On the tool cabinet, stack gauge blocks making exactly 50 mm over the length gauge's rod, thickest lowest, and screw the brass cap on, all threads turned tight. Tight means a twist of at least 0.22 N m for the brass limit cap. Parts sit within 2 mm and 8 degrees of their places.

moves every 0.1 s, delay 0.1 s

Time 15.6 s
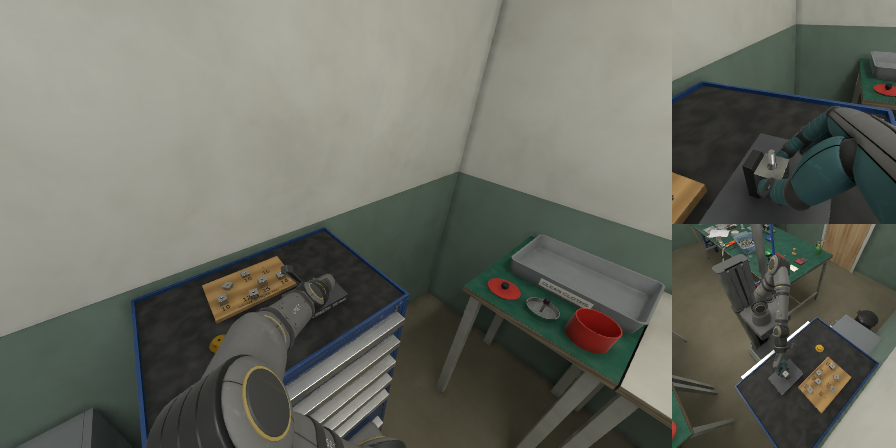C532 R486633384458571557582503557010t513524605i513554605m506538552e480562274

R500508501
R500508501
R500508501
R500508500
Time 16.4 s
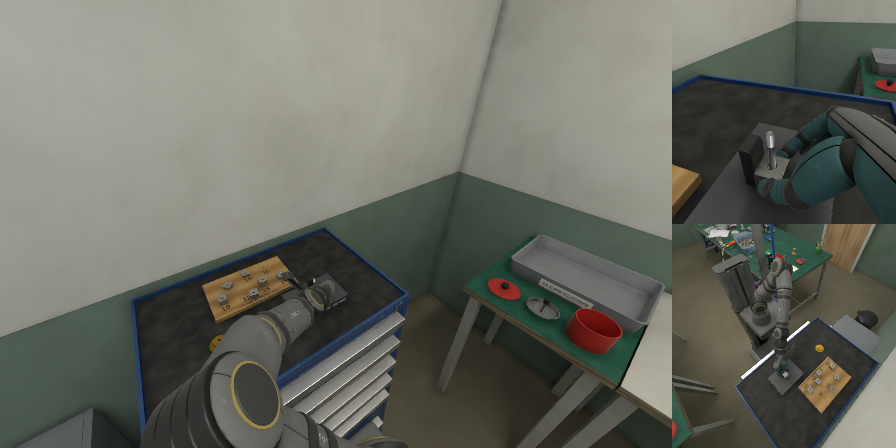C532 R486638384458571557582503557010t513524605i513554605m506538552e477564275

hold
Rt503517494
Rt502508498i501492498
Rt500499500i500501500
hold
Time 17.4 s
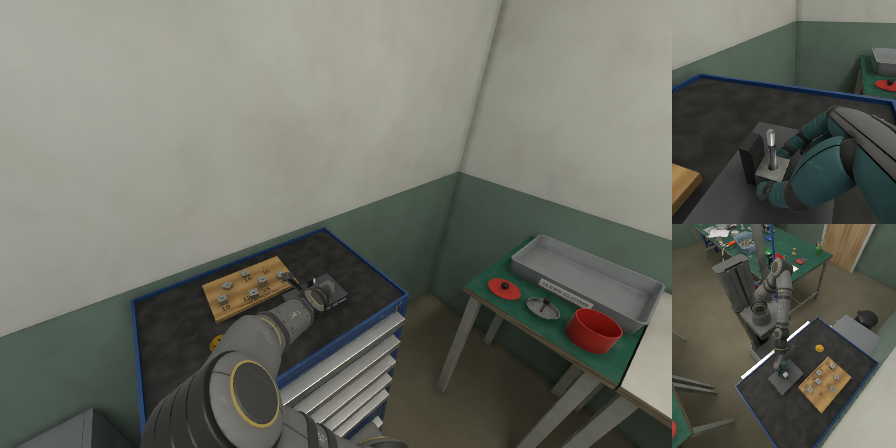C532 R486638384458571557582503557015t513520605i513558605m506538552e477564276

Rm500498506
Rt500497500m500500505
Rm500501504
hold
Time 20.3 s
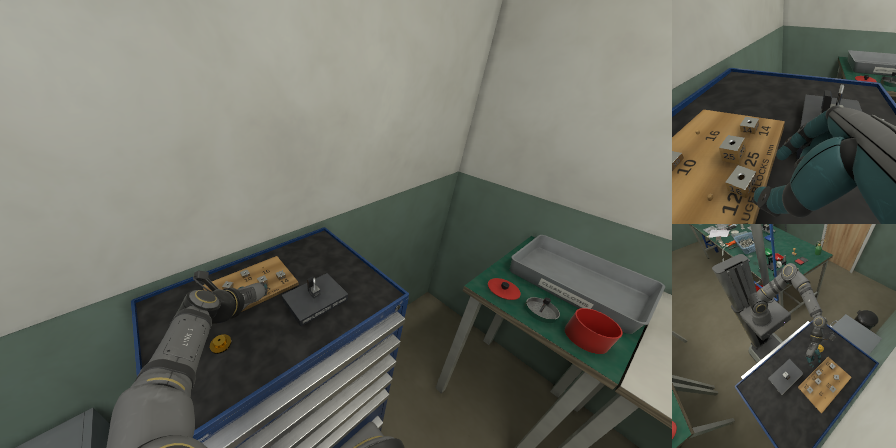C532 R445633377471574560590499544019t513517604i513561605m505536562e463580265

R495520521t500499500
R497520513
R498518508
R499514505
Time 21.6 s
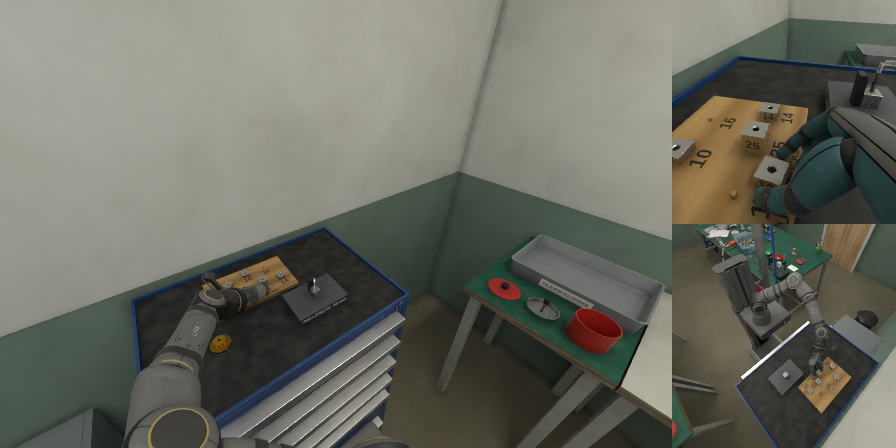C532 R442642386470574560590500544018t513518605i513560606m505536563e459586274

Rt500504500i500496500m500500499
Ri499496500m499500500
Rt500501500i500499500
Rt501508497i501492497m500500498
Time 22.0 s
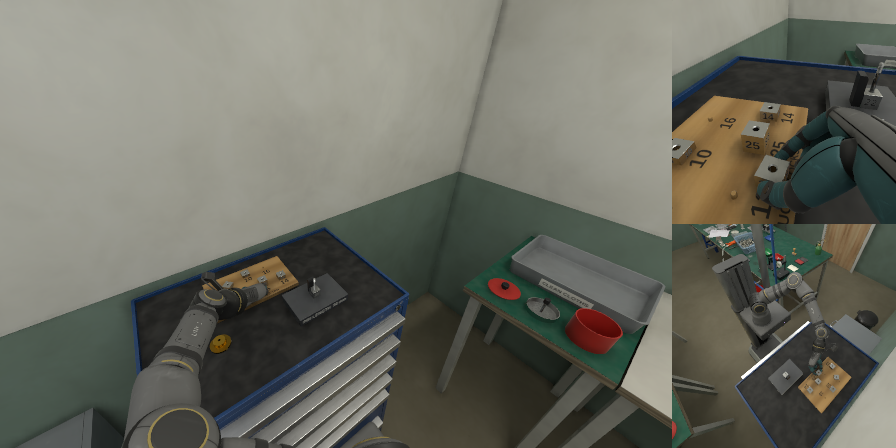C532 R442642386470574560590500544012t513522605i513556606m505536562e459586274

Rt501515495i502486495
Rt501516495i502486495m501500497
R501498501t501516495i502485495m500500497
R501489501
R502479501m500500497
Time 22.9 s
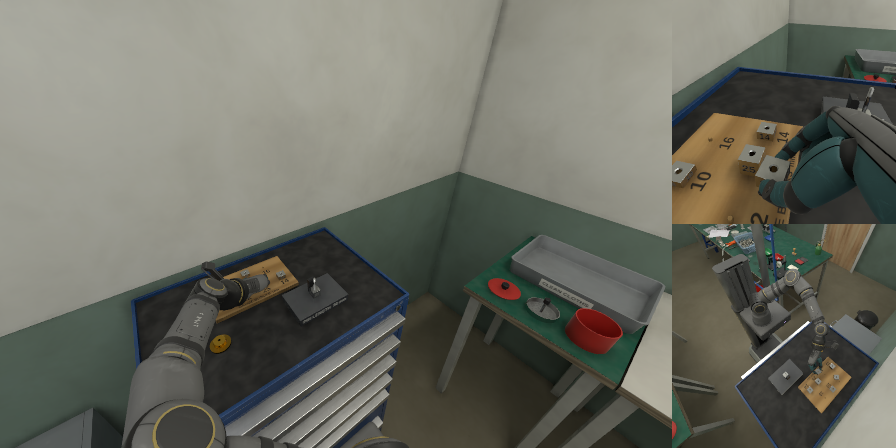C532 R445633386470574560589500545009t512523604i513554605m505537556e461582273

R565475499500493500500
R570479498500493500500m500501498
R571481498500493500500
R569482498499493500500
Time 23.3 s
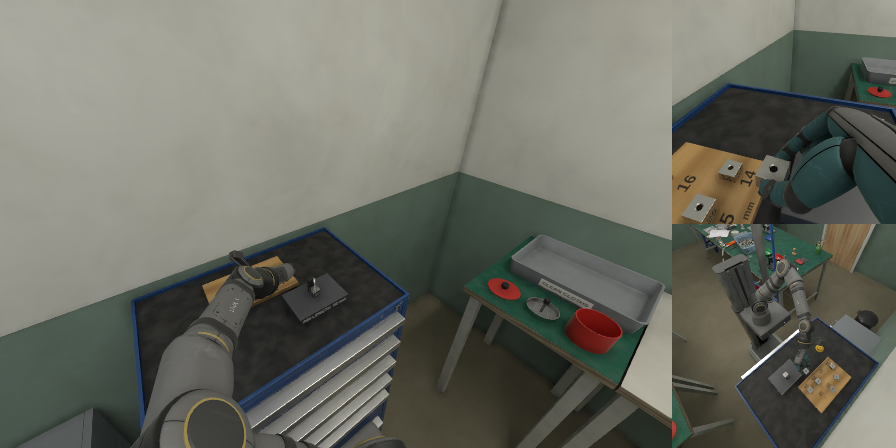C532 R464624385465574557586500552010t512523604i513554605m505537554e471570270

R562485499499493500500
R553490499
R537499499500496499500
R523507500
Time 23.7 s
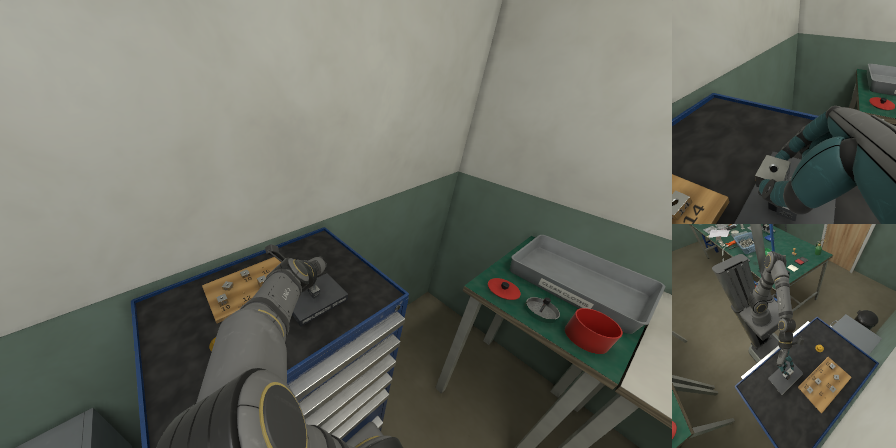C532 R482619385461574554582501558010t512523604i513554605m505538553e484560269

R511509500
hold
hold
hold
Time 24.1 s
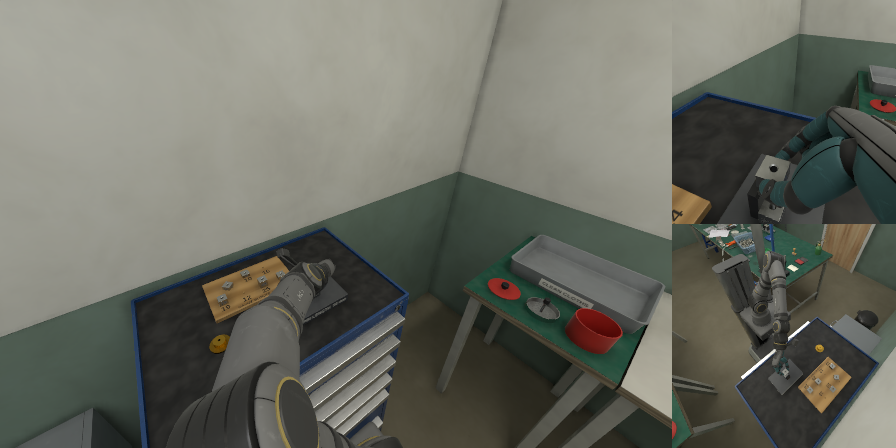C532 R486622384461575554581500559010t512523604i513554605m505538553e486558270

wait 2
R500502501500501501500
R500504501500502502500
R500506501
R500507501
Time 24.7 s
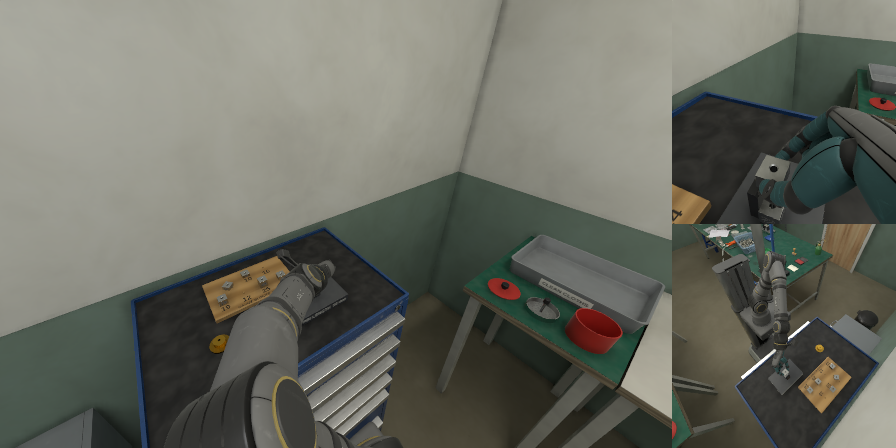C532 R486623384461574554582501558010t512523604i513554605m505538553e485559270

R501507500
R501508500
R501508500
R500508501
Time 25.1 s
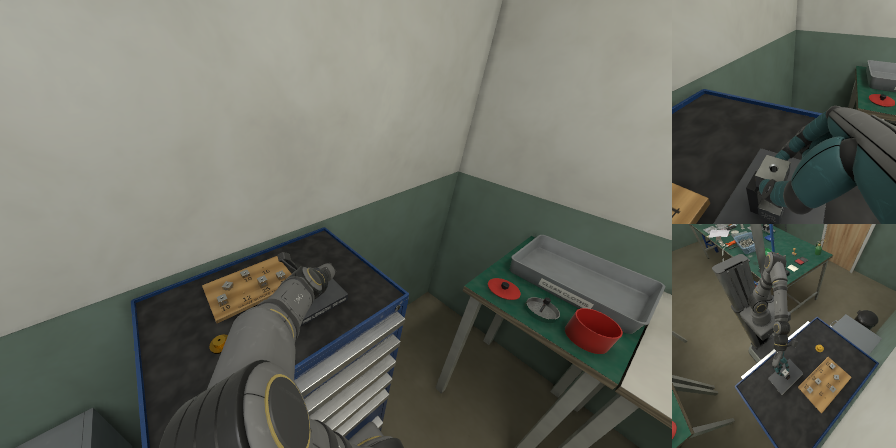C532 R487625384461574555582501557010t512523604i513554605m505538553e484559271

R500507501
R500507501
R500507501
R501508501
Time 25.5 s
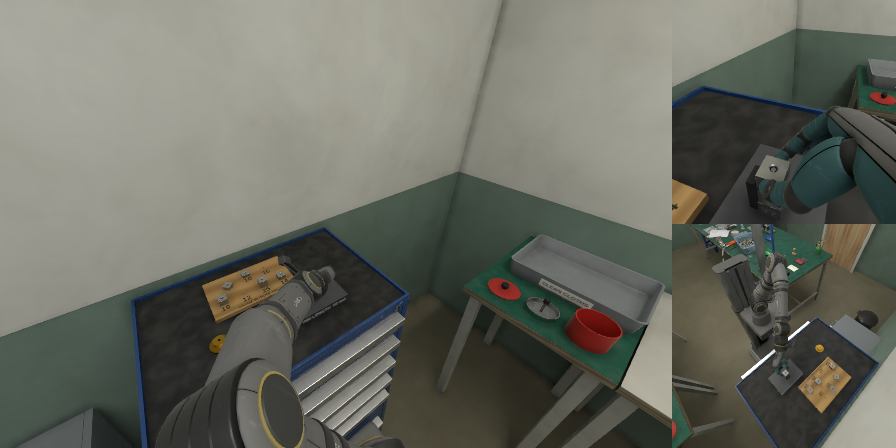C532 R486627384461574555582501557010t512523604i513554605m505538553e483560272

R501508501
R500508500
R501508500
R500508500
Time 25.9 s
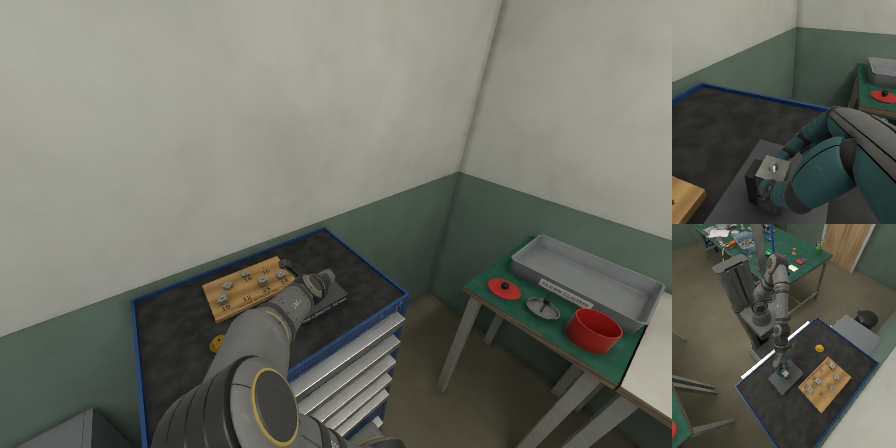C532 R486630384461574555582501557010t512523604i513554605m505538553e482561273

R500508501
R500508501
R501508501
R501507501
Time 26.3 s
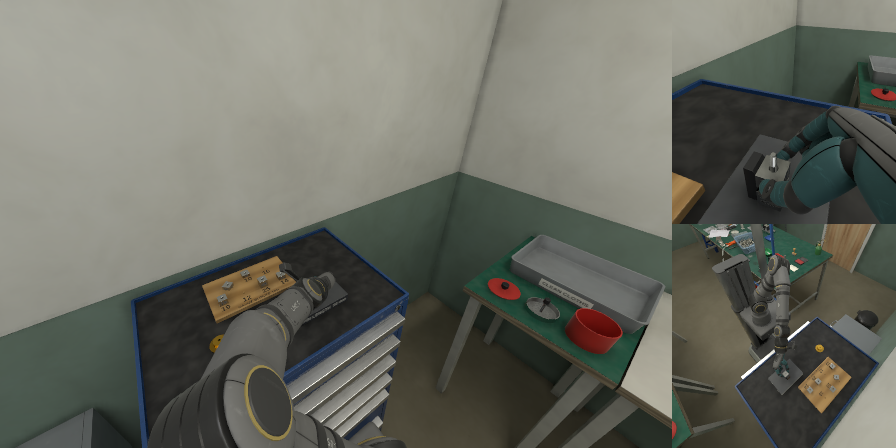C532 R486632384461574555582501557010t512523604i513554605m505538553e480562273

hold
hold
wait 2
Rt501509498i502491498
Rt500501500i500499500
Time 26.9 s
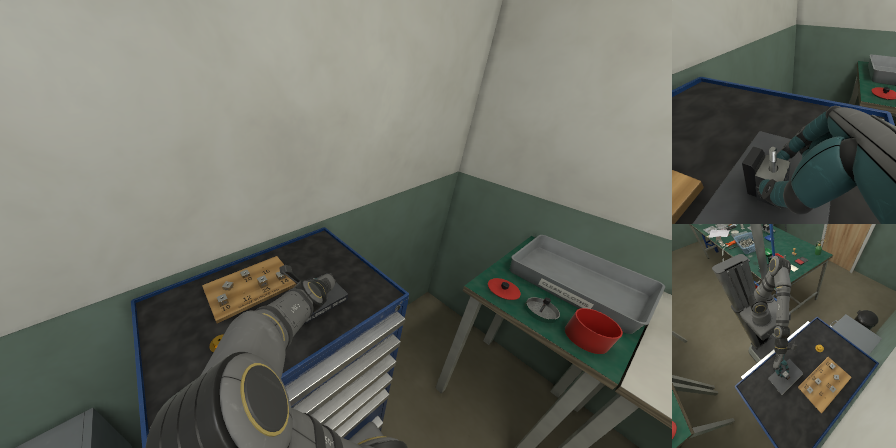C532 R487634385461574555582501557010t512523604i513555605m505538553e479562274

Rt500499500i500501500
Rt500499500i500502500
Rt500499500i500502500
Rt500498500i500503500
Rt500491500i499508500m500499503
Rt500491500i499508500m500500505
Ri500507500m500500505
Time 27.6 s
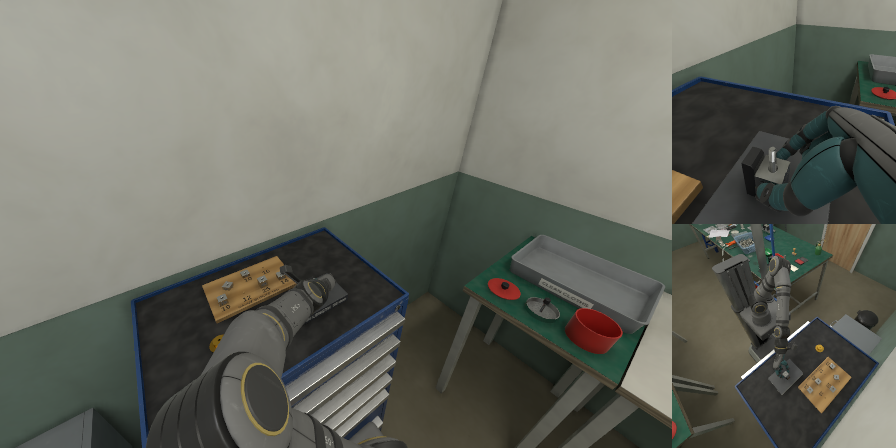C532 R487634385461574555582501557017t512518604i513560605m505537554e479562274

Rt500497500m500500505
R500500500m500500504
Rm500500503
R501495499m500500502
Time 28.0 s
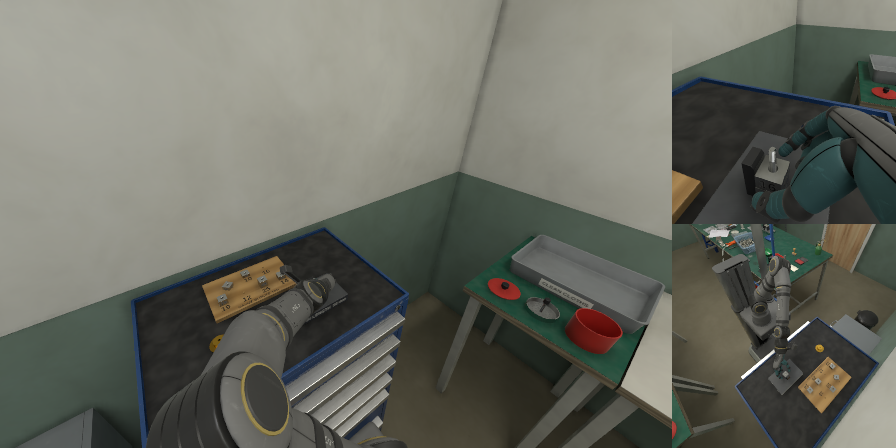C532 R487634385461574555582501557027t512512604i513566605m505537560e479562274

R504485496
R500474493500497500500
R488466493501492501500
R471468496501485501500
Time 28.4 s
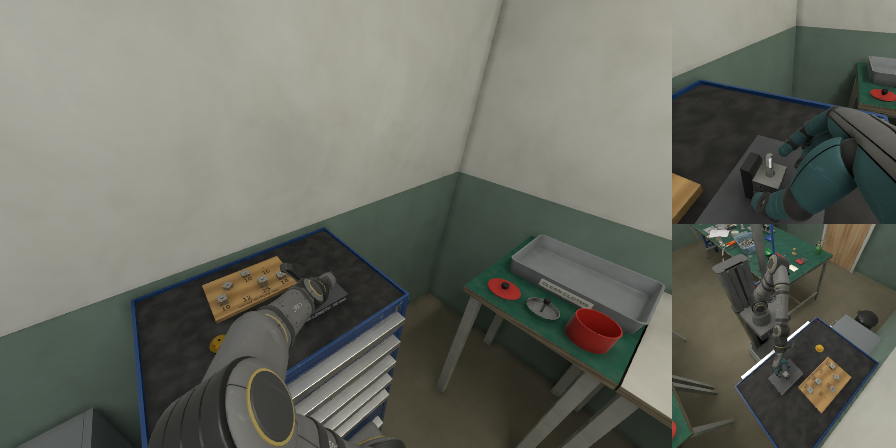C532 R487630383460574555582501558027t512511604i513566605m505537562e482561272

R452478504501479501500
R438489510501474501500
R430497515501471501500
R429501515501471502500
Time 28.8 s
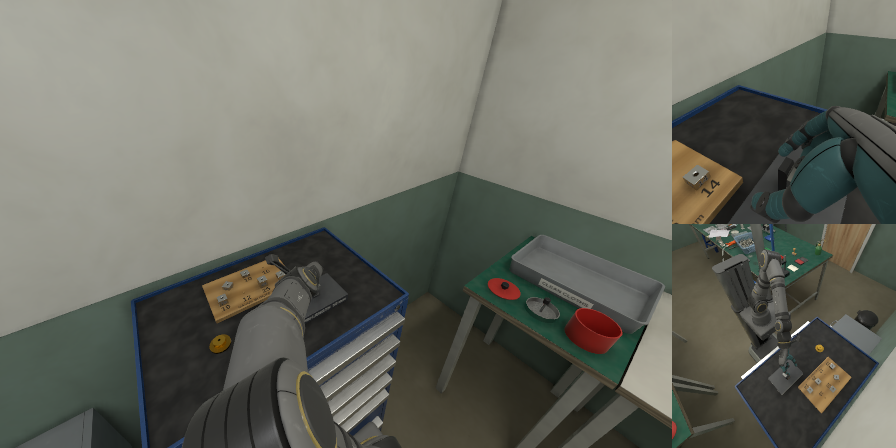C532 R475623383450573547569501572027t512511604i513566605m505537562e490556271

R433504515502473502500
R437507513502475502500
R441513513502476502500
R443519512501477502500
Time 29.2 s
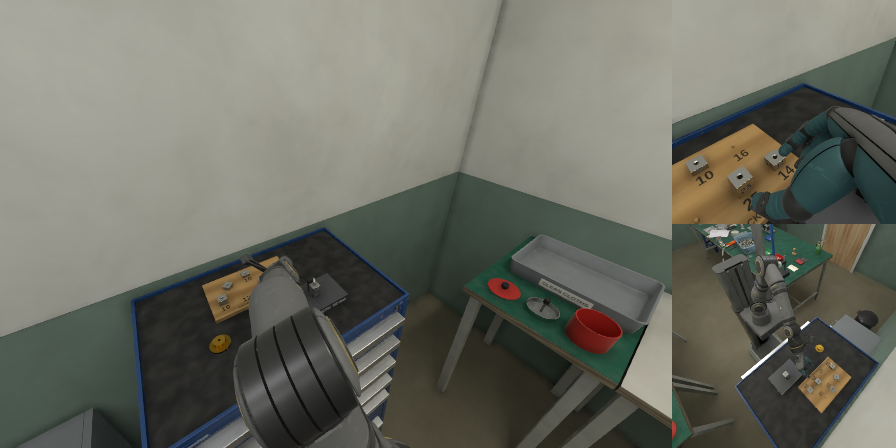C532 R453624387438572531546501589027t512511604i513566605m505537562e494555282

R450521511501480503500
R460520509500483503500
R473515505500489502500
R485509503500493502500
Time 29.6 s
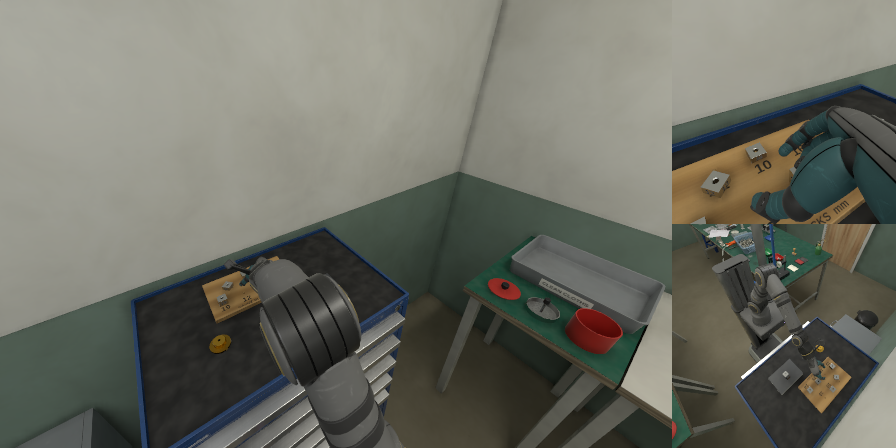C532 R437630389432571518525500597027t512511604i513566605m505537562e495558296

R494505501500497501500
hold
hold
hold
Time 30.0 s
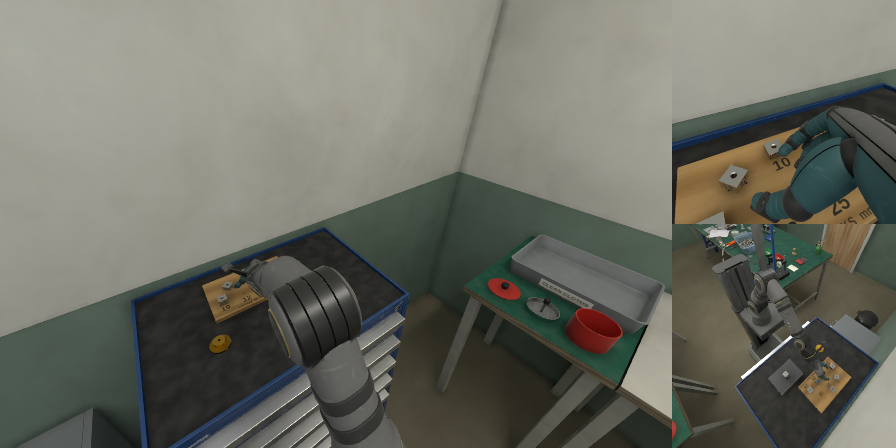C532 R433632390430571514519500598027t512511604i513566605m505537562e496559300

hold
hold
R490503504t501504500i500496500
R480507508t501505500i500495500
R470511512t500505500
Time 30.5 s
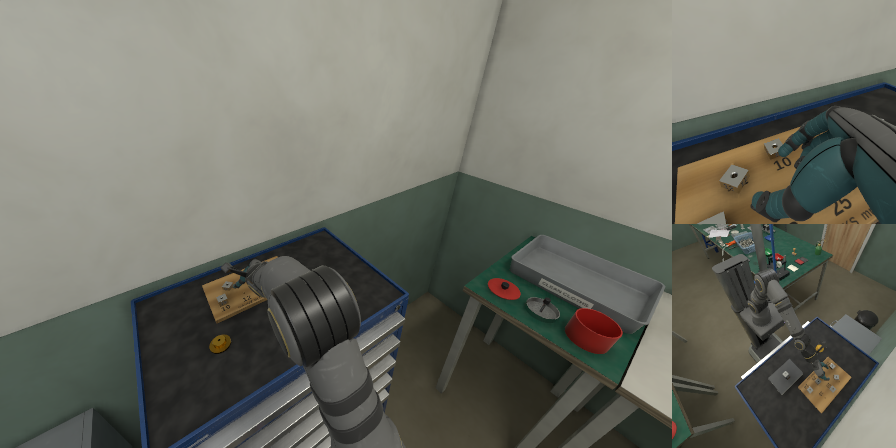C532 R432633390430570513519500598025t512513604i513565605m505537562e495560300

R467514513t500501500i500499500
R472517511t500506499i500494499m500500499
R480518508t500499500i500501500m500500501
R488519505t500506499i500494499m500500499
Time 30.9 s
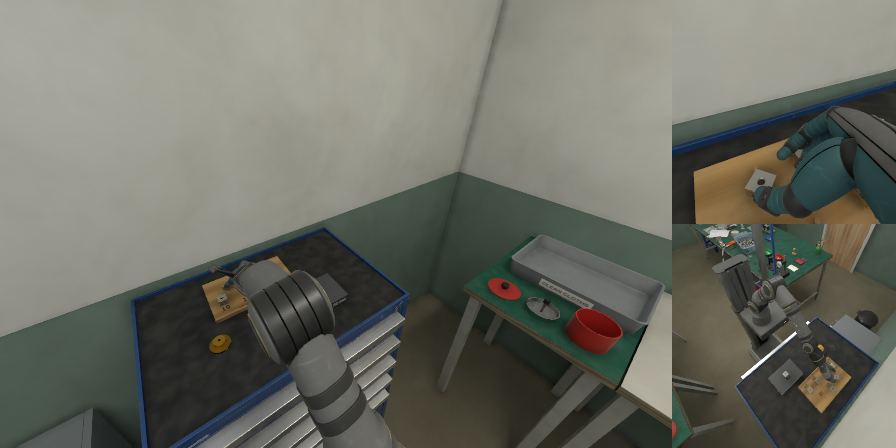C532 R423637394430571513519500598018t513518604i513560605m505537562e488565304

R492519502t500500501i500501501m500500501
R496514501t500504500i500496500m499500500
Rt500498501i500502501m500500501
R500503501
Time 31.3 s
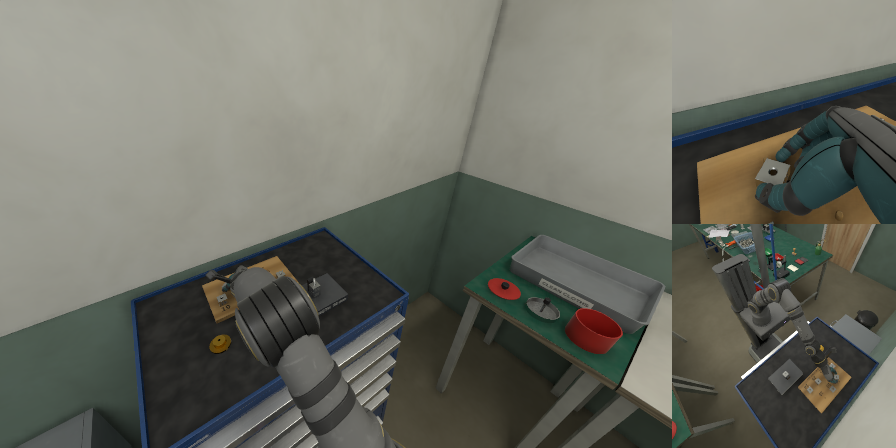C532 R420643394430571513519500598015t513520604i513558605m505537562e483569306

Ri500502500
Rt500499500
hold
Rt500504500i500497500
Rt500506500i500496500
Ri500496500
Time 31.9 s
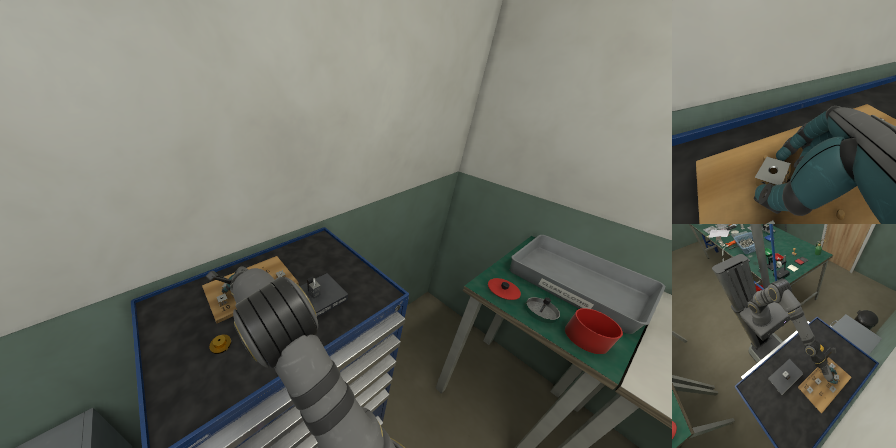C532 R420643395430570514519500598017t513519605i513560605m505537563e483569306

Rt500505500i500495500
Rt500499500i500495500
Rt500504499i500496499
Rt500511497i501490497m500500498
Rt501514496i502490497m500500497
R501498500t500509498i501494499
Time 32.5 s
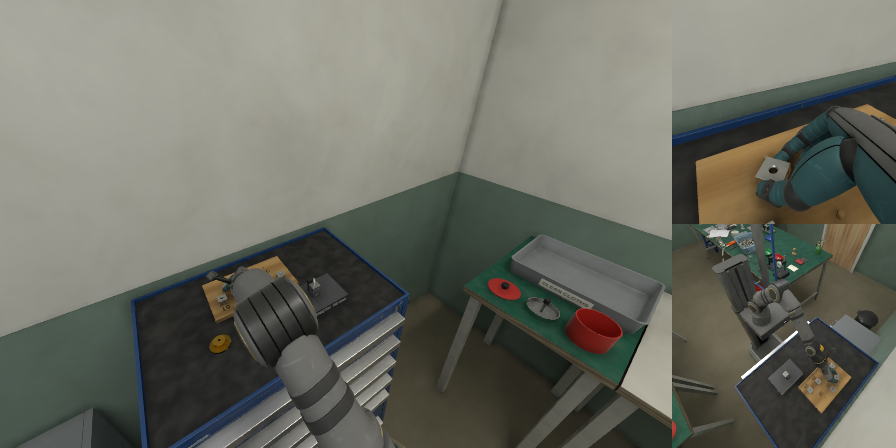C532 R420643395430570514519500598011t513522605i513555605m505537562e483569306

R501489500i501494498m500500497
R502479500m500500497
R510467499500503500500t501507498
R521461497500506500500m500500497
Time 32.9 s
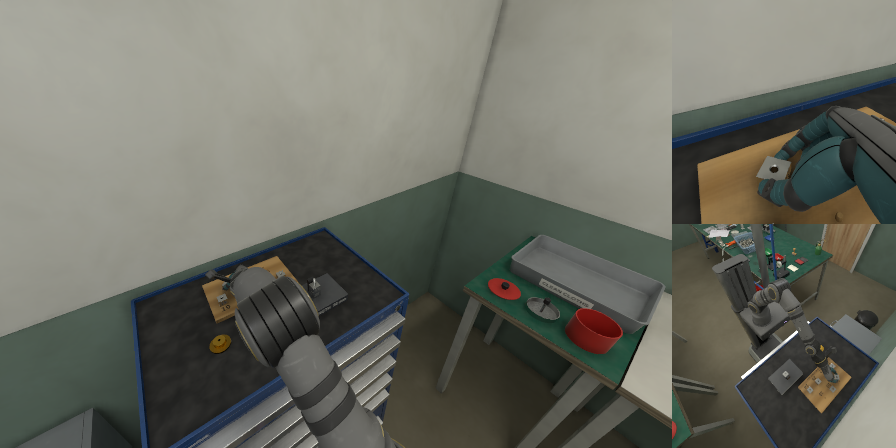C532 R420641394430571513519500598010t513524604i513556605m506537558e484568305

R538466493500512499500
R553474490500517500500
R564481488500521500500t501509498i501492498m500500498
R569484488500523500500t501511497i501490497m500500498
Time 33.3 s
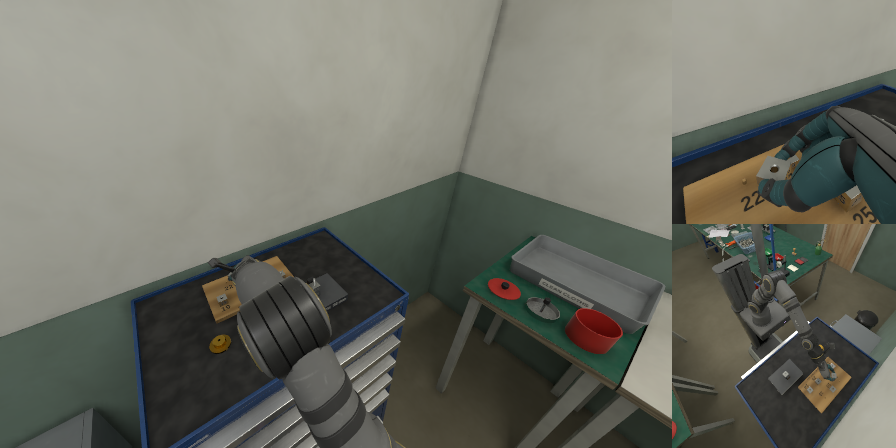C532 R429631393433571520529500596010t513523604i513556605m506537555e487562297

R571485488500523500500t501513497i501488497
R570485488500523500500t502514496i502486496m500501498
R570485488500523501500t502516495i503485495m500501499
R570485488500524500500i503484495
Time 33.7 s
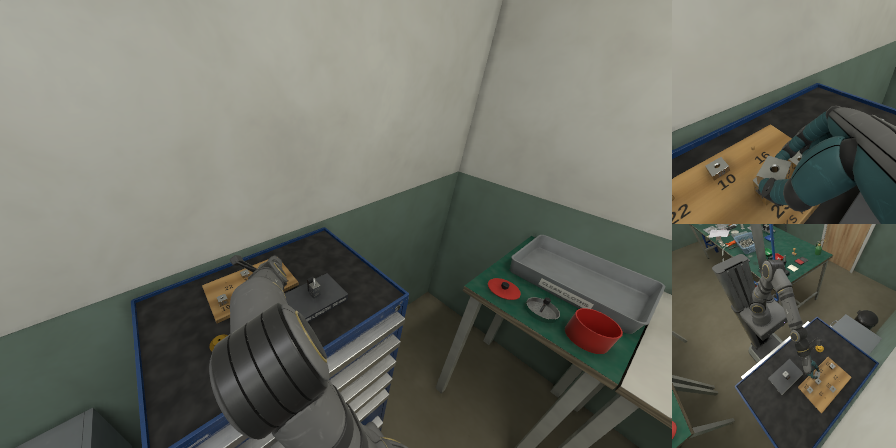C532 R450626390439571536550500586009t513524604i512556605m506537553e487558283

R569486488500524500500
R567486488500523500500
R560488490500520500500
R551491491500517500500
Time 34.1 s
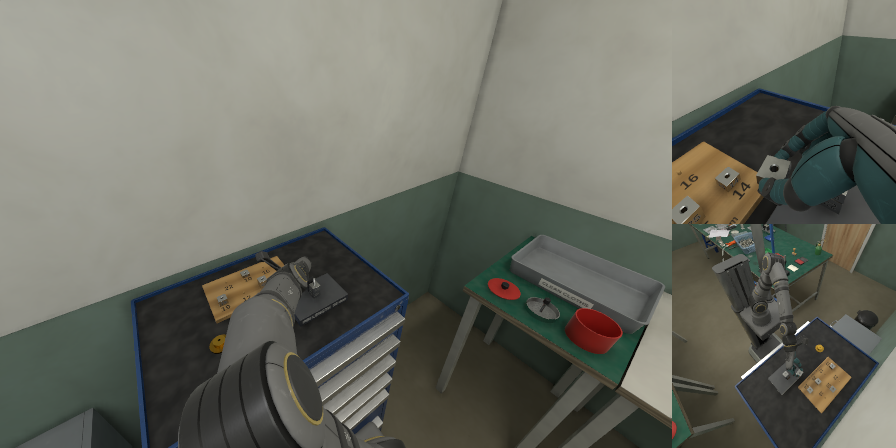C532 R472622387449571549570500572009t513524604i513555605m506538553e486558273

R536500494500512500500
R523507497500508500500
R511509499t501513496i501486496
Rt501508498i501492498
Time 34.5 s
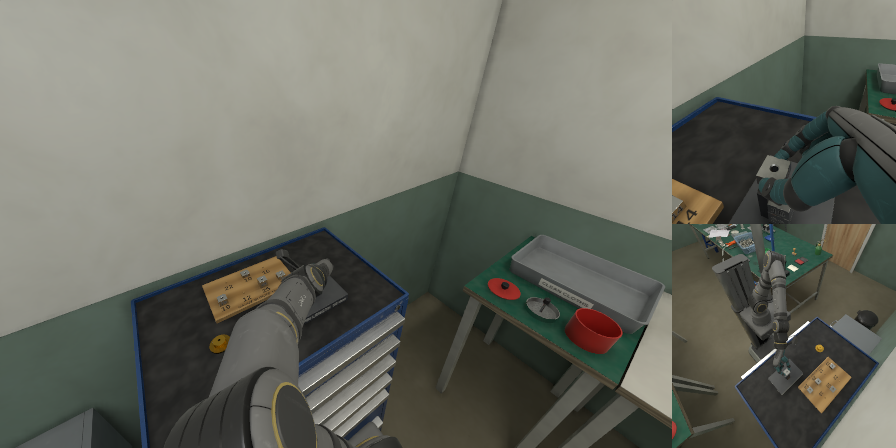C532 R485621385457571556580501560009t513524604i513555605m506538553e485559269

R502503500500501499500t501506498i501493498
hold
hold
hold
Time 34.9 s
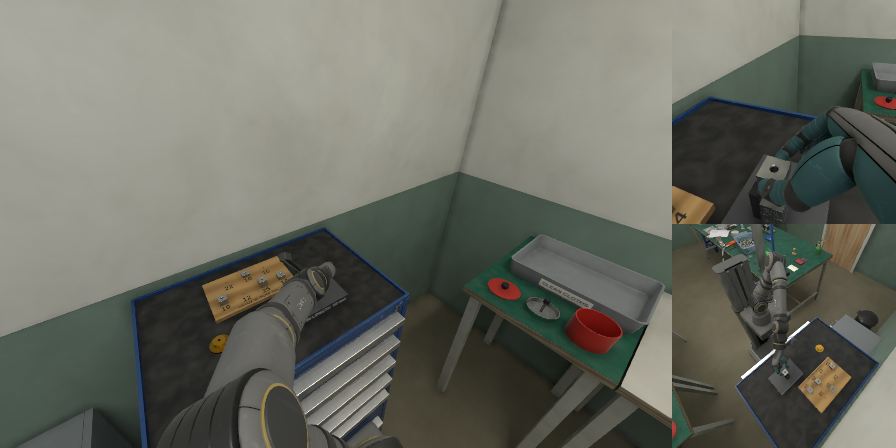C532 R487623384458571557581500559011t513523604i513556605m506538553e484560269

R500500501
R499501501
R499503501499501500500
R499505501
R500507501
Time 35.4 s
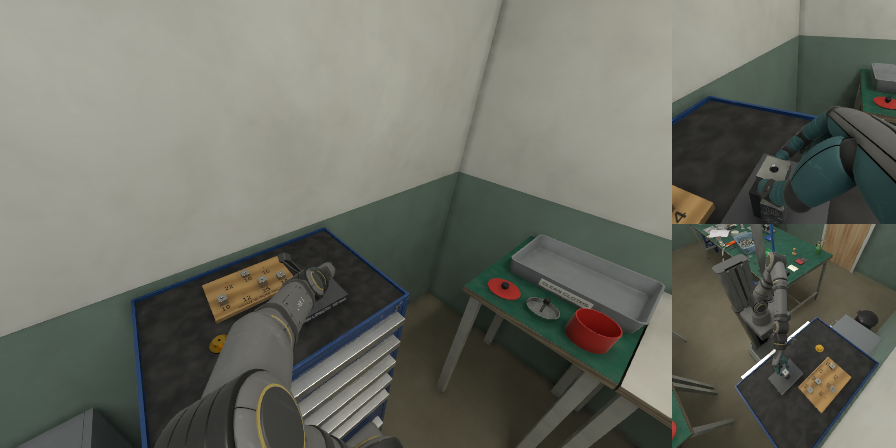C532 R486623384459571557581500558011t513523604i513555605m506538553e483560269

R500508501
R500508500
R500508500
R500508500
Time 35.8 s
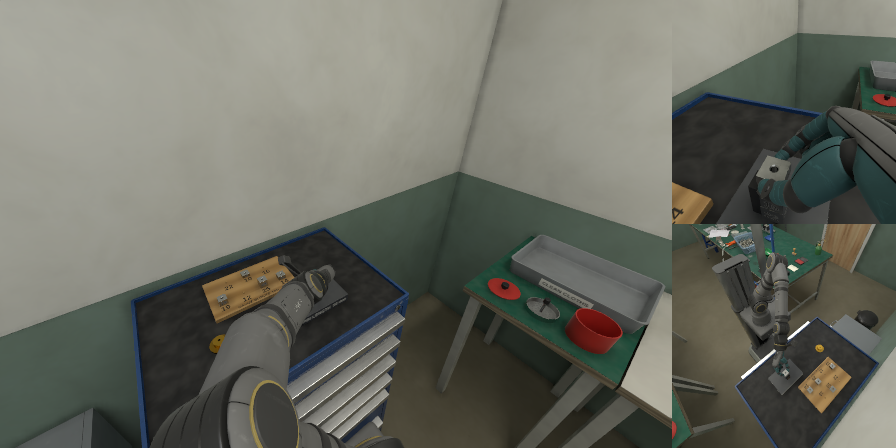C532 R486626384459571557581500558011t513523604i513555605m506538553e482561270

R501508501
R500508501
R500508501
R501507501
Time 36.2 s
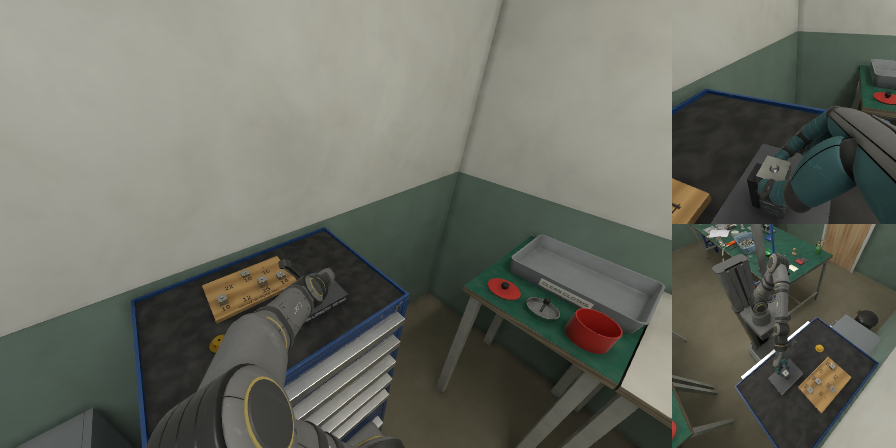C532 R486628384459571557581500558011t513523604i513555605m506538553e481561271

R500507501
R501506500
hold
hold
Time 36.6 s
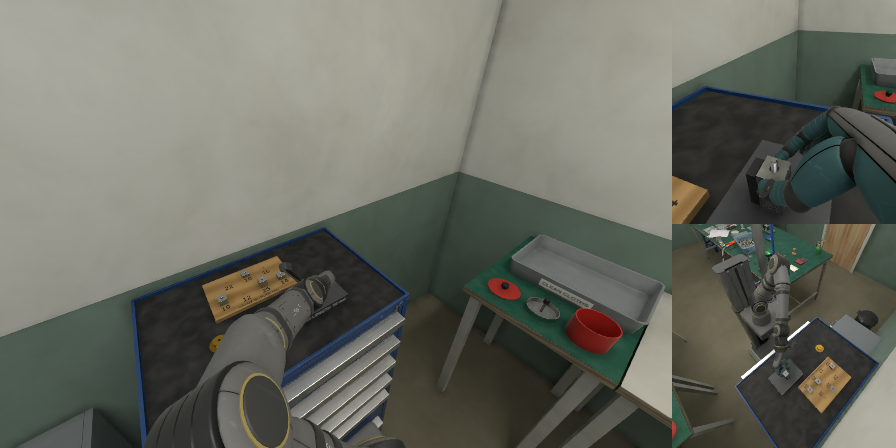C532 R486630384459571557581500558011t513523604i513555605m506538553e480562272

hold
R500500501t500506499i500495499
Rt500503500i500498500
Rt500499500i500501500
Rt500499500
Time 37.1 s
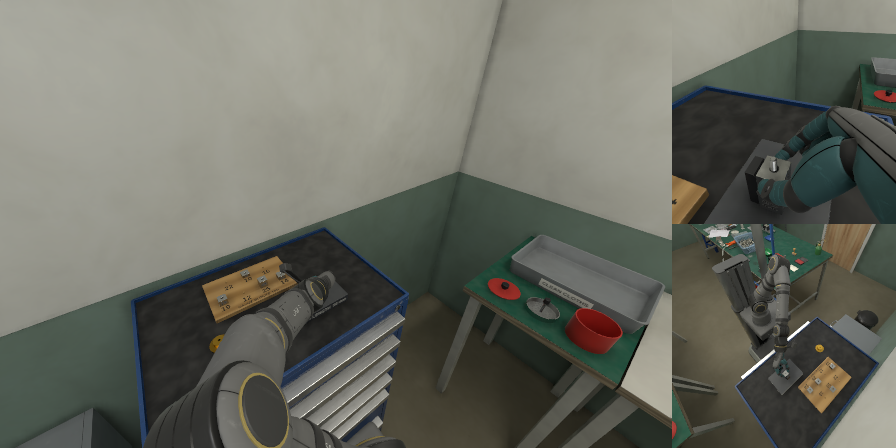C532 R486631384459571557581500558011t513523604i513556605m506538553e480562272

Rt500498500i500502500
Rt500498500i500502500
Rt500495500i500504500
Rt500490500i500510500m500499504
Rm500498506
Rt500493500m500499507
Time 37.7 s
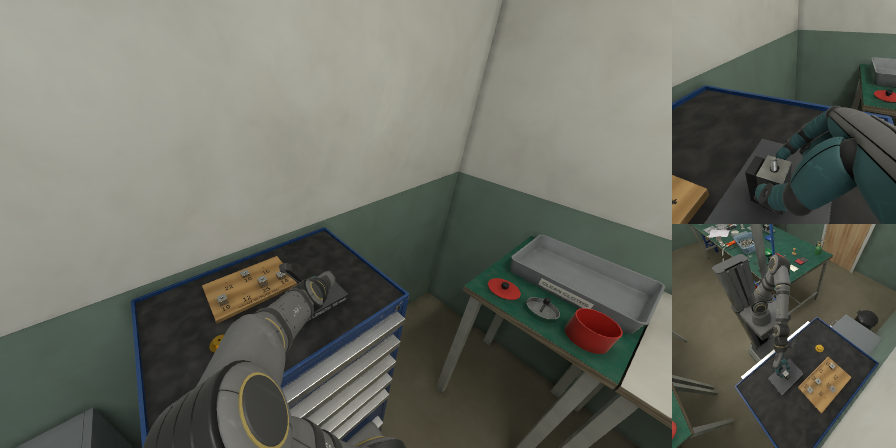C532 R486631384459571557581500558020t513517604i513562605m506538554e480562272

Ri500503500m500500505
Rm500500504
hold
R503493497
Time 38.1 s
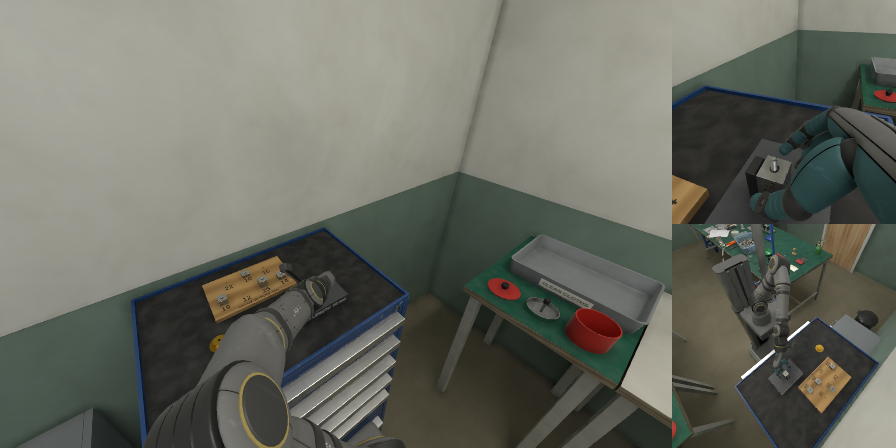C532 R486631384459571557581500558029t513510604i513568605m506536561e480562272

R505484493
R499478485499494496500
R489477478498486492500
R476484475497478487500
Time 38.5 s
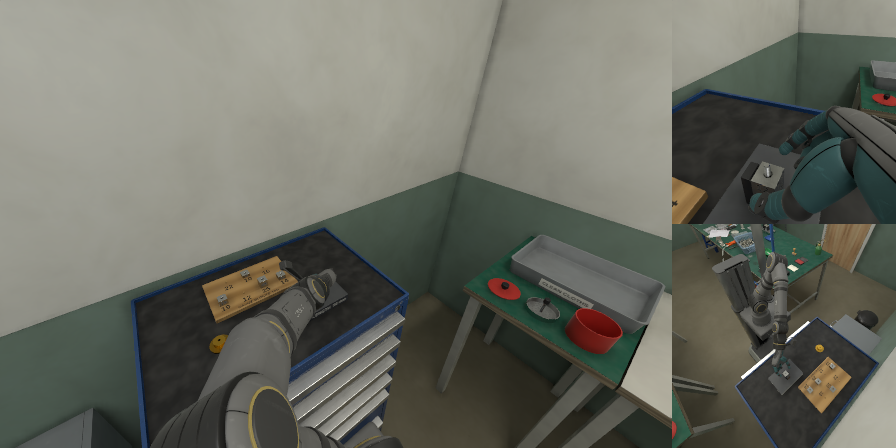C532 R487626382459572556580499560029t513510604i513568605m506536562e482561269

R466493475496473484500
R459500477496470482500
R456504478496468481500
R454506478496467481500e529489502
